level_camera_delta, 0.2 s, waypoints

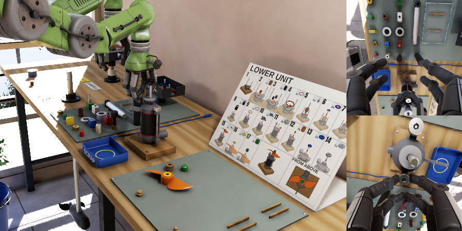R -91 404 1133, 0 100 0, -68 0 -73, 13, tips 19 -14 146, 18 15 146, -18 5 142, -18 -4 143. L -187 331 1248, 0 100 0, 84 0 55, 65, tips 19 41 146, 18 -41 147, -18 -41 147, -18 41 147. Base. Camera 555, 1 38 93, 100 -4 0

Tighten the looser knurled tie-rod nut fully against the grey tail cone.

R503500502501523500487t500533479i500452465m500464472r500536472 L500500500500500500499t500500500i500500500m500499500r500501500 B500500500
